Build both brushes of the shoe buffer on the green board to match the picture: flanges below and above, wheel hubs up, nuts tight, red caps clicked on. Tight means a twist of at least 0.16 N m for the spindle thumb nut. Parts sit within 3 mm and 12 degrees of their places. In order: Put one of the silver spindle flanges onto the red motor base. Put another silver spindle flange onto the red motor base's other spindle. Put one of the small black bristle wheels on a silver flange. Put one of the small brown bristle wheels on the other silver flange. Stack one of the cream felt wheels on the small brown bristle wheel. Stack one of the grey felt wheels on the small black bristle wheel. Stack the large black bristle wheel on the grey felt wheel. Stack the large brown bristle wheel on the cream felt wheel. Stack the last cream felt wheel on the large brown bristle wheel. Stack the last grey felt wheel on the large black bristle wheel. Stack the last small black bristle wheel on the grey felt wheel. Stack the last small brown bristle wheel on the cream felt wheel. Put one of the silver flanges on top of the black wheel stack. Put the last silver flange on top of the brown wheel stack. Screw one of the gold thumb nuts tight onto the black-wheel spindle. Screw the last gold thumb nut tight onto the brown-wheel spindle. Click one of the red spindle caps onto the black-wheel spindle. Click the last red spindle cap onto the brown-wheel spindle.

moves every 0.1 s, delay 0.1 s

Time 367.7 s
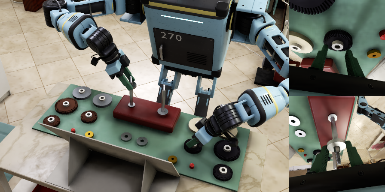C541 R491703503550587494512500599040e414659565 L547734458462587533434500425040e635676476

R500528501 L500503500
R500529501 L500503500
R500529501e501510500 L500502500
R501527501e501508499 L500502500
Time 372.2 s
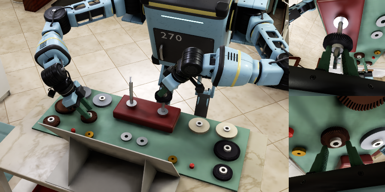C541 R448731495550587499502500600040e412671571 L520705492462587533435500424024e618663470

R500504499 L499535498e501515502
R500503500 L499534498e500513502
R500502500 L499523498
L499512498
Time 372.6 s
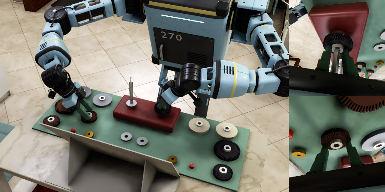C541 R449732495550587499502500600040e412671570 L520722492462587533435501424024e618670471

hold
L499502498
R499501499500500500460 L499502498499499500516
hold
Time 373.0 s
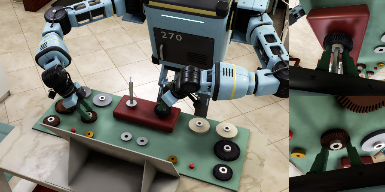C541 R448733495550587499502500600040e412671571 L520723492462587533435500424024e618671471

L499501498500500500500
L500501500
hold
hold
R501488500500501500500 L504493497
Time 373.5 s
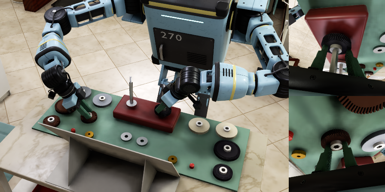C541 R448733495550587499502500600025e412671570 L520723491462587532435500424040e618671471

R503475500500503500500 L509486494
R509461500500505500500 L517486493
R515454502500505500500 L527494493
R520450502500506500500 L539502490
